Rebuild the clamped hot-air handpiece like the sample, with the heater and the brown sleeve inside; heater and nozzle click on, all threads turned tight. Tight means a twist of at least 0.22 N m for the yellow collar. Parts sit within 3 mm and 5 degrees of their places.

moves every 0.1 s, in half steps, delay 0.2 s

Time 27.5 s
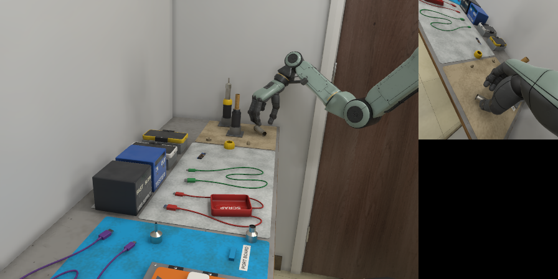C520 R556600581500600500405500467036t519529649i531584650m508584650r487549580e631575532

Rt500496501i499506502m500495497
Rt500483502i496519503m498480484
Rt500469501i494530501m498472464
Rt500465498i490533497m500477453
Rt501474497i493523496m501489459
Ri495511497m501497480
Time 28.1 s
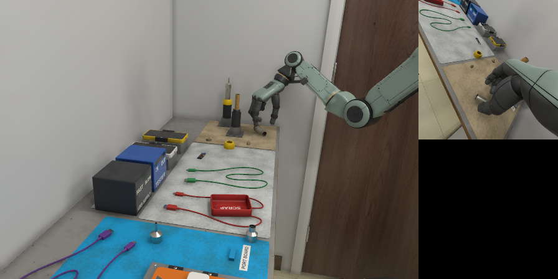C520 R556600581500600500405500467051t519513651i528602653m507564633r487549580e631574532

Rm501497492
Rm500499495
Rt499501500i499498500
R500504500t499504501i499495501
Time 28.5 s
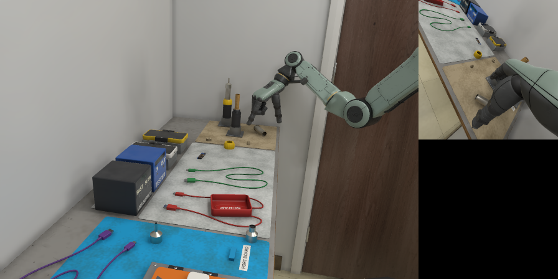C520 R556600581500600500405500468082t520488648i520624649m508552594r487549580e631574532

R500506500t500508501i500492501
R500510500t500510501i500491501
R501512502t500511500i500489500
R501514502t500511500i500489500
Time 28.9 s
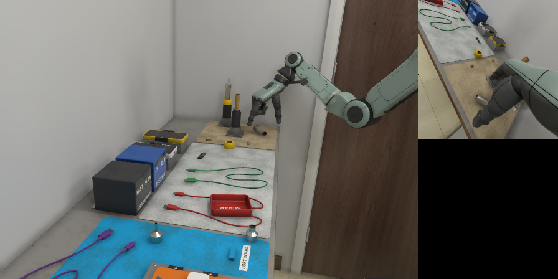C520 R556600581500600500405500468075t519491649i519619650m507552589r487549580e631575532

R499516502t500510500i500489500
R499518502t500510500i500490500
R501518502t500511500i500490500
R502518499t500510500i500489500
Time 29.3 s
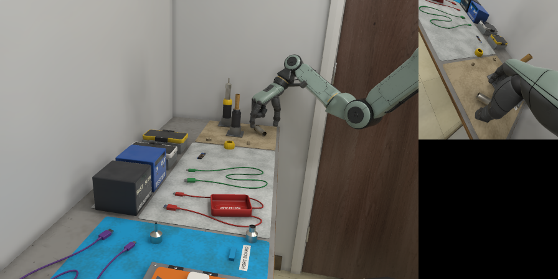C520 R556604581500600500405500467052t520506649i520604650m507552589r487549580e632575531

R500516500t500510500i500489500
R500514500t500510500i500489500
R500512500t500509500i501489500
R500508500t500510500i500495500
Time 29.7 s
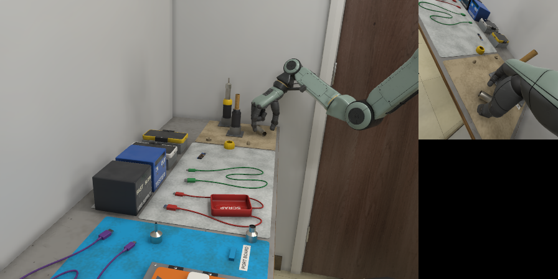C520 R556607582500600500405500467036t520517649i520592650m507552589r487549580e632576531

R500506500t500504500i500495500
R500506500t500501499m500500499r500500499
R500506500t500500499i500499500m500501500r500499500
R500504500i500499500
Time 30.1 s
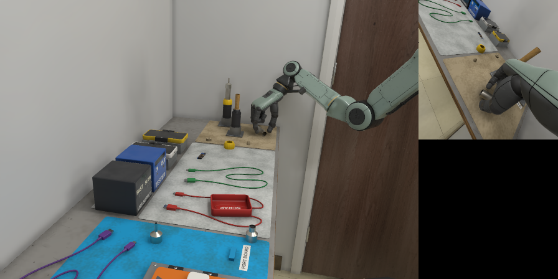C520 R556609582500600500405500467021t519528649i520584650m507552589r487549580e632576531

R500504500t500502500i500497499m500500499r500500499
R500504500t500502500m500500498r500501497
Rt500501501i500499500m500500501r500501500
Rr500500501
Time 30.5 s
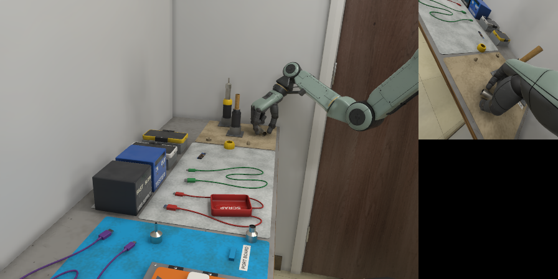C520 R556611582500600500405500467020t520528648i520582650m508553589r487548579e633576530

R500500500t500501500i500499500m501500500r500499500
Rt500502500i500498500m500500501r500500501
Rt500506500i500496500r500500501
Ri500496500
Rt500505500i500496500
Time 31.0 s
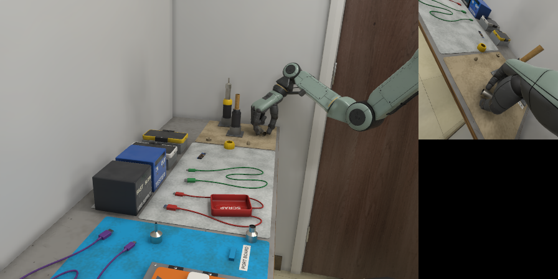C520 R556611582500600500405500467016t520530649i521580650m508552589r487548579e633576530

Rt500505500i501496500
Rt500504500i501496500
Rt500505500i501495500
Rt500502499i500498499m500500499r500500499
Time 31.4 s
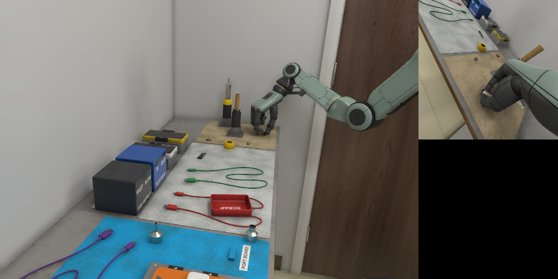C520 R556611582500600500405500467008t520536649i521575650m508552590r487549580e633576530

Rm500500497r500500498
Rr500500497
Rm500500497r500500497
hold
hold
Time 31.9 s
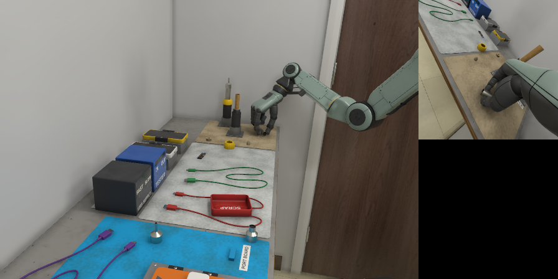C520 R556611582500600500405500467008t520537649i521575650m508552587r487549577e633576530

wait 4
R500494500
R499488502
R495484506502504499500
R494480506500510500500
R492478507500516500500
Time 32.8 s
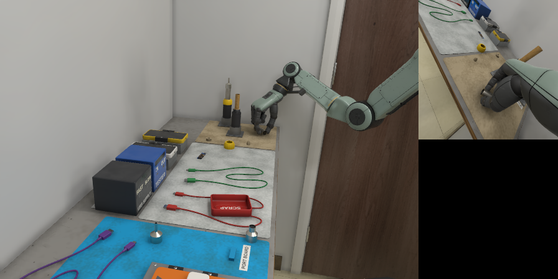C520 R555609582500600500405500468008t520537649i521575650m508552586r487549576e632576531

R488478510500520500500
R487478512500524500500
R486478515500528500500
R487480519500528500500
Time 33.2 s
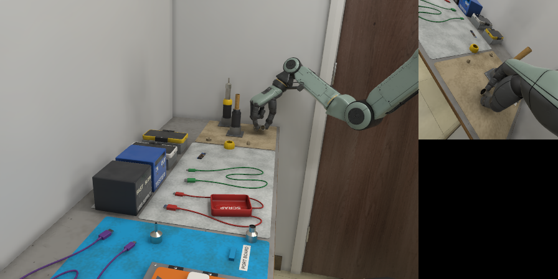C520 R553605584500600500402500481008t520537649i521575650m508552586r487549576e631576531

R490482522500528500500
R494486523500530500500
R497488524502528499500
R499492525502526499500
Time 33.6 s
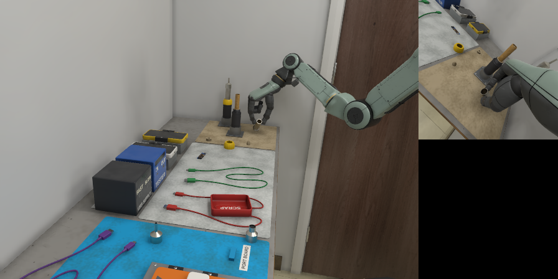C520 R551601588500600500400500499008t520537648i521575650m508552586r487549576e630575531

R500492527500524500500
R504496526500520500500
R505498524502514499500
R506502521502510499500
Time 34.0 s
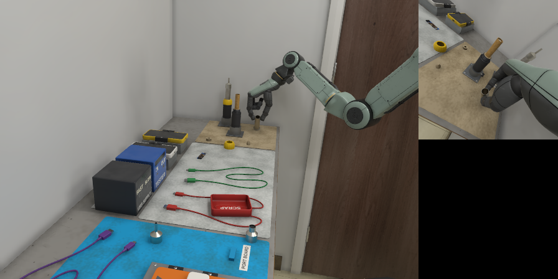C520 R550599593501600499402501520008t520537648i521575650m508552586r487549576e630575531

R506504519500508500500
R505504517
R504504513t501501500i500499500m500500499
R502504508t500501500
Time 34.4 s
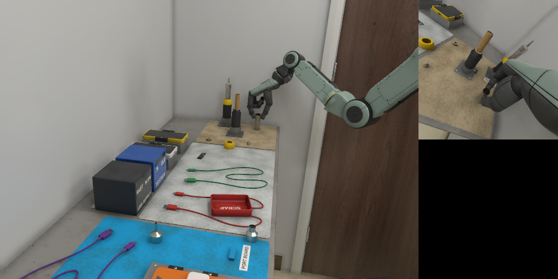C520 R552599598501600500404501529007t520537648i521575650m508552586r487549576e630574532

Rt500499500i500501500m500500501
Rm500500501
Rt500498500i500502500
hold
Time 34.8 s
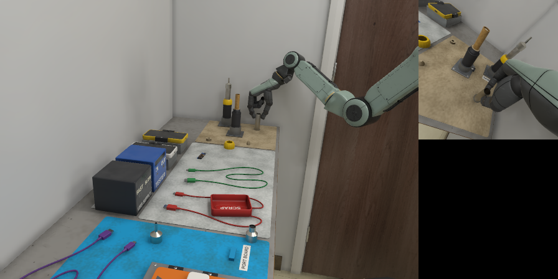C520 R552600600501600500404501529008t520536649i521575650m508552586r487549576e630574533

Rt500496500i499504500
Rt500496500i499504500r500500501
Rm500500501
Rt500498500i499502500m500500502r500500502
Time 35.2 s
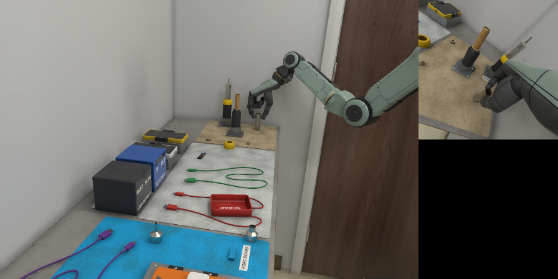C520 R552600600501600500404501529011t520535649i521577650m508553586r487549576e630574533

Ri499502500m500500502r500500502
Rm500500502r500500502
Rr500500502
Rm500500501
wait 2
R500502500
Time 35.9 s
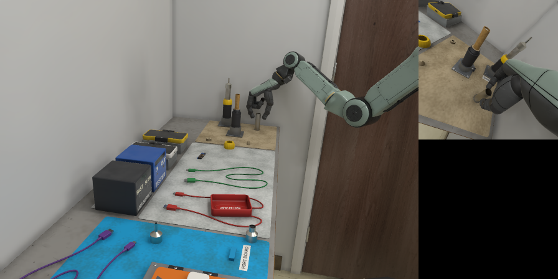C520 R552600600501600500404501529017t519531648i520581650m508552589r487549580e630574533

Rt500501500i500499500
R501502498t500504500i500496500
R501502498
Rt500504500i500496500
Rt500504500i501496500
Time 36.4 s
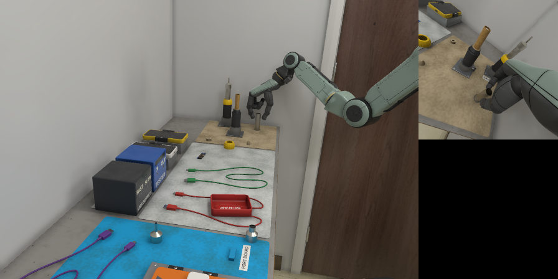C520 R552600600501600500404501529014t519533648i520580650m508552589r487549580e631574532

Ri501496500
Rt500503500i501496500
Rt500499500i500499500
Rt501508498i501492498m500500499r500500498
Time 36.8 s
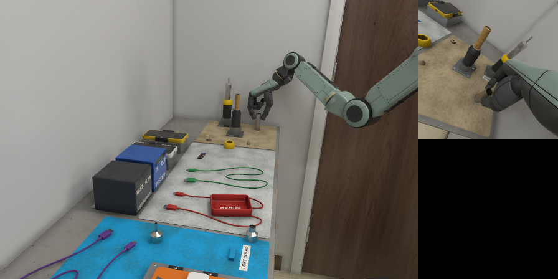C520 R552600600501600500404501529008t520537649i521576650m508552589r487549580e631574532

Rt502517495i502484495m500500496r500500496
Rt502523492i503479492
Rt502521493m500500496r500500496
Rt503521493i504479492m500500496r500500497
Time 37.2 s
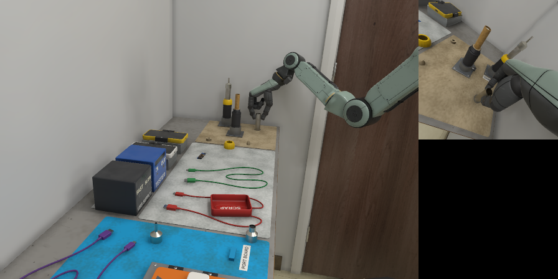C520 R552600600501600500404501529006t520539648i521574650m508553587r487549577e631574532

Rt503521493m500500496r500500497
Rm500500496r500501497
Rm500500496r500501497
hold
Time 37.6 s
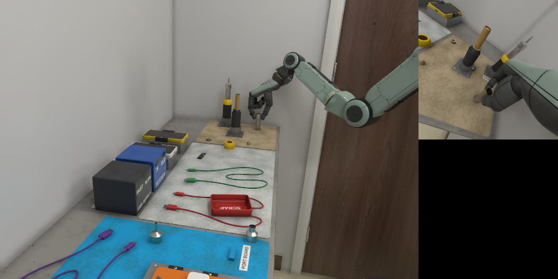C520 R552600600501600500404501529005t519539648i522573650m508553582r487549573e631574532

Rm500500497r500501497
Rt504521493m500501497r500501497
hold
Rm500501498r500501498
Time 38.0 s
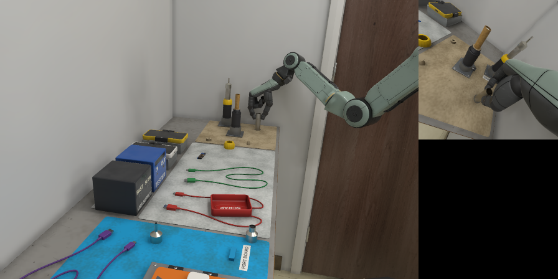C520 R552600600501600500404501529005t519539648i523573650m508553578r487550570e631574532

R500498500
R498486499
R495468497
R484446488
R471428480t505522493
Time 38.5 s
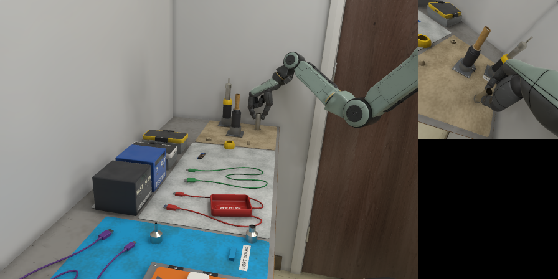C520 R552598600501600500404501529006t519539648i523573650m508554576r487551567e630573533

R463414474
R460406471500500500500
R457402469
R458402471
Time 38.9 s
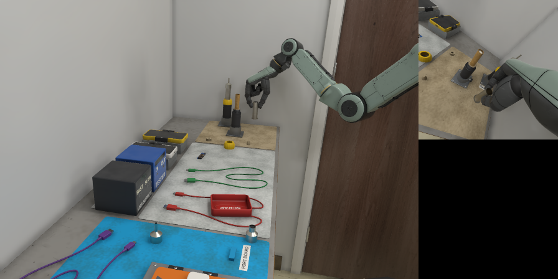C520 R546582595500600500404500529006t520539648i522573650m508554576r487551567e622567535

R458402471
R457406467
R451424463501500502500
R447450462
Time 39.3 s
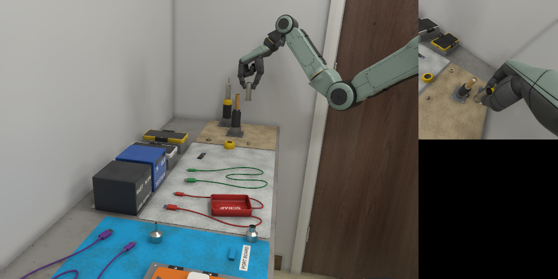C520 R538563589500600500404500529006t520539648i522573650m508554576r487551567e614560538

R463494474
R482526489
R495530497
hold
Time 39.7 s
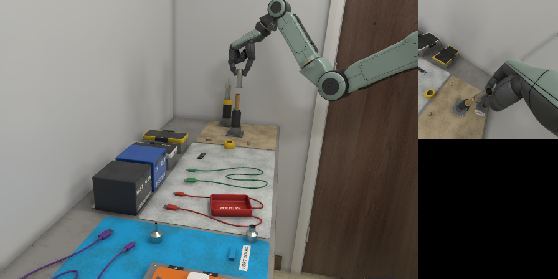C520 R528552582500600501404500529006t520539648i522573650m508554576r487551567e606553536

hold
hold
Rt505522493i502480493
hold
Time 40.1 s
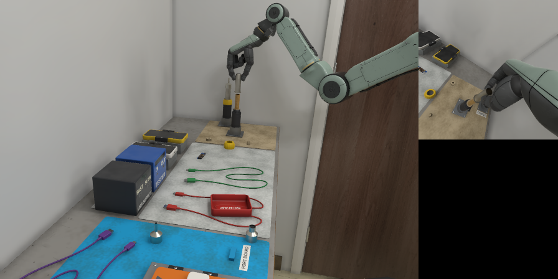C520 R527556582500600500404500529006t520539648i522573650m508554576r487551567e607555535

hold
hold
hold
hold
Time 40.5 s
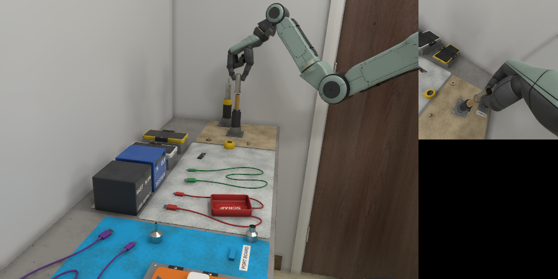C520 R527556582500600500404500529005t521540648i521574650m508554576r487551567e607555535

R502502499
R502506501
R502506501501500502500
R502504501
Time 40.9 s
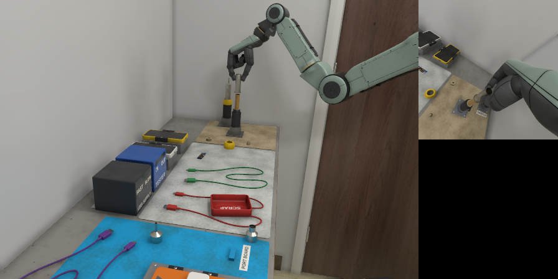C520 R527556582500600500404500529005t522540648i521574650m508554576r487551567e607555535

R502506499
R500508500
R500510500t502521493i503479492
R500510500
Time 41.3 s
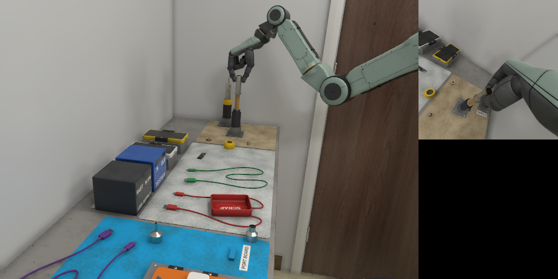C520 R528558582499600500404499529005t522540648i521574650m508554576r487551567e608557534

R500508500
hold
hold
hold
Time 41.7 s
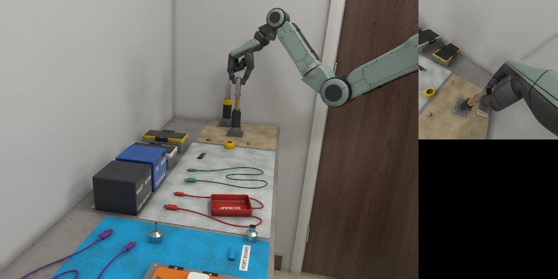C520 R527560582499600501404499529005t521539648i521574650m508554576r487551567e609557534

R500508500
R500520500
R500530500
R500536500
R500536500
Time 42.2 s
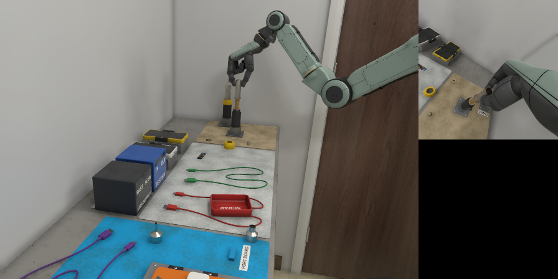C520 R527564582499600500404499529005t521539648i521574650m508554576r487551567e610559533

R499534498t501521493
R500528500
R502522499t501516495i503484495
R500514500t501505499i501494499
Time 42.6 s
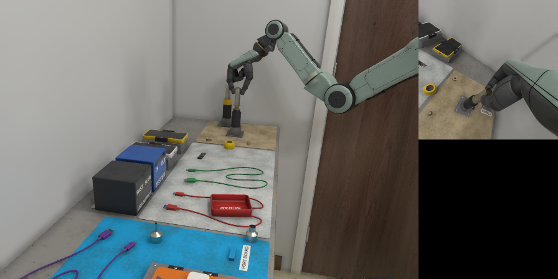C520 R527570582499600500404499529005t521539648i521574650m508554576r487551567e611562532

R500506500t501500500i500501500
Rt501499500
hold
Rt501499500i500500499
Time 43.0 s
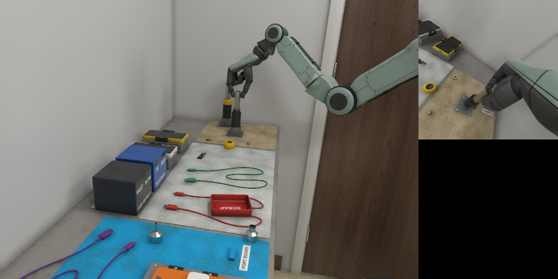C520 R527573582499600501404499529008t521538649i521576650m508554576r487551567e612564531

Rt501497500i500502500
Rt500492500i499507500m500499503r500499504
Rt499491500i499509500m500499505r500497507
Rt498494500i499505500m500500507r500498509
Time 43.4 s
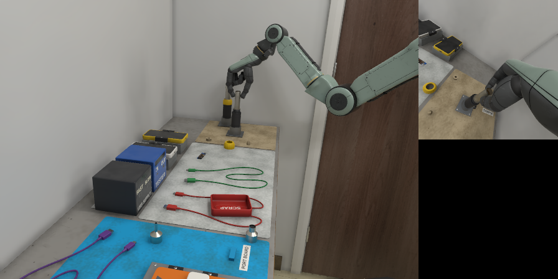C520 R527573582499600500404499529011t521536649i521577650m508554576r487551567e613564531

Rm500500507r500498507
R500494500m500500507r500500505
R500484500m500500503r500500503
R500470500m500500503r500500502
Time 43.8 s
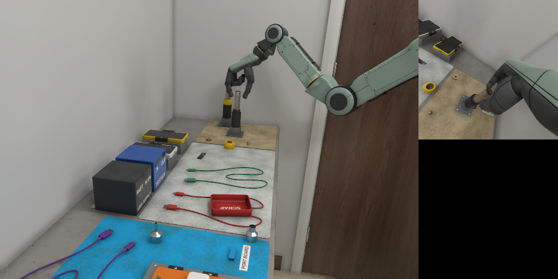C520 R528573582499600500404499529021t520528649i520584650m508553585r487548577e612564531

R500456500m500500503
R500454500r500500501
R500460500
R499476498
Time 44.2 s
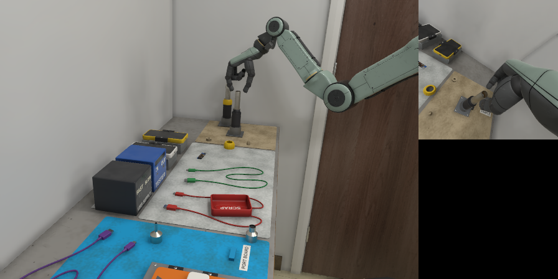C520 R527566582499600501404499529021t520528649i520584650m508553588r487548579e611561532

hold
R500498500
hold
hold
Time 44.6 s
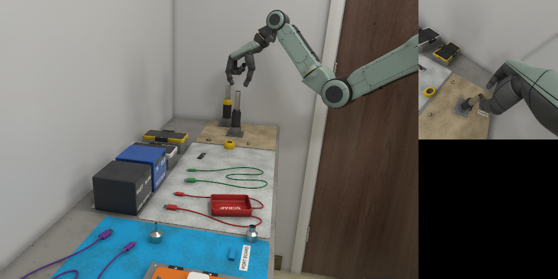C520 R527561582499600501404499529021t520528649i520584650m508553589r487548580e609558534

Rt500498501i500504501m499500503
Rt500488502i500515502m499502519
Rt500473502i503525502m498516543
Rt500465499i506531500m498552555
Rt500470496i510527497m498563540
Rm502549519
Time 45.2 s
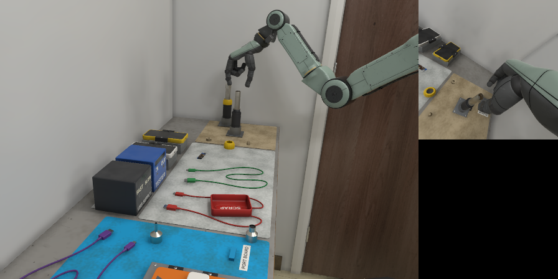C520 R527561582499600501404499529040t519517651i520598652m507554609r487548580e609558534

Rt500493498m503530502
hold
Rm501508499
hold
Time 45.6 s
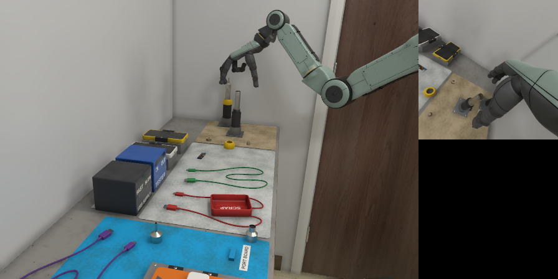C520 R527561582499600500404499529115t519488647i530625649m507618651r487548580e609558534

hold
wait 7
R496504480t500508501i500495501m500497500
R490512459t500511501i500491501m500493500
R485532438500498500500t500513501i500489501m500490500
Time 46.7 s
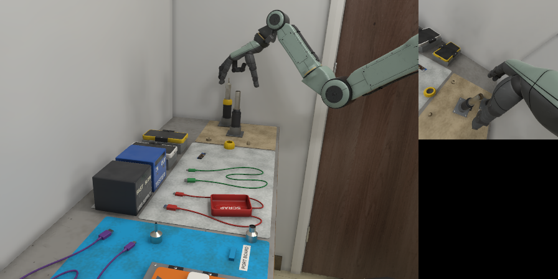C520 R527561582499600501404499529115t519487647i530625649m508626650r487548580e609559533

R484550426t500511500i501489500m500489500
R483568424499498498500t500511500i501490500m500489500
R482578428t500511500i500490500m500489500
R485582429499498498500t500511500i500490500m500489500
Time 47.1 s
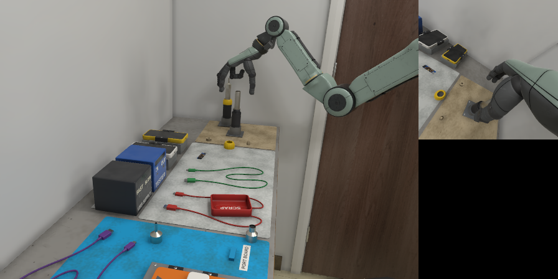C520 R525568570499600501404499528094t520501649i530613650m508616650r487548580e610565526

R485582431t500511500i500490500m500489500
R486580435500498500500t500504500i500491500m500489500
R486578440t500503500i500496500m500495500
R491564457500498500500t500502500i500497500m500495500
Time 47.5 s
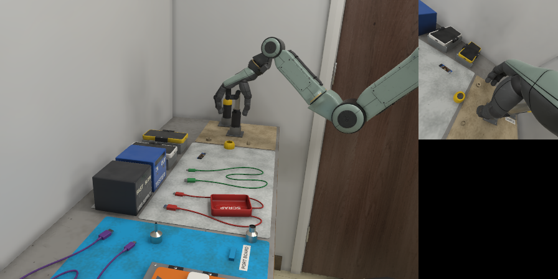C520 R521588552500600500404500527065t520515649i531598650m508600650r487548580e616576511

R494548475t500499500m500499500
R498524488t500505499i500495499m500496499r500500499
R501508496t500501500i500499500m500499500r500500501
Rt500503500i500498500m500498500r500500499
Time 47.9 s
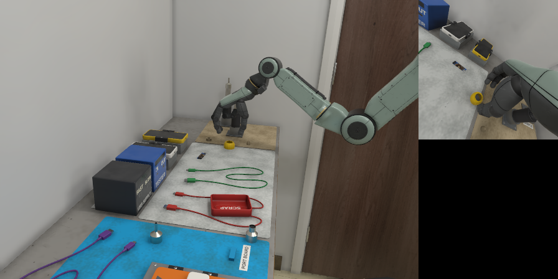C520 R519601544500600500403500526059t520516649i531594650m508595650r487548580e619580506

Rt500500501i500502500m500501500r500500501
hold
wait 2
R500512500t500504499i500496500m500497500
R500526500i500499500m500499500r500500499
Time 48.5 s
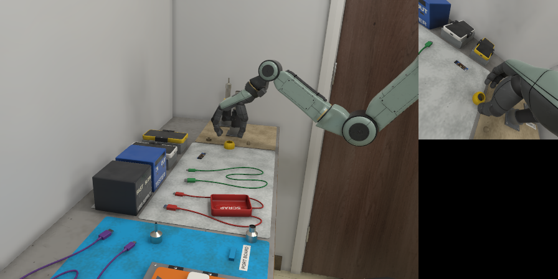C520 R519601544500600500403500526056t520519649i531594650m508594649r487548580e619580506

R500538500498498501500t500511498i500495499m500496499r500500497
R500540500t500501500i500498500m500498500r500500499
R501532502t500502500i500498500
R500522500t500509499i499494500m500495500r500500498
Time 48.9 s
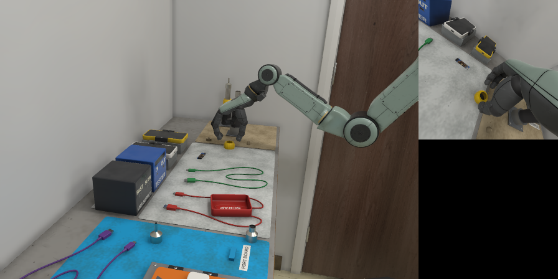C520 R519606544500600500403500525049t520524648i531591650m508592649r487548579e620581505

R500510500t500497500i500500501m500499500r500500501
Ri500501500
Rm500502501
Rt500497501
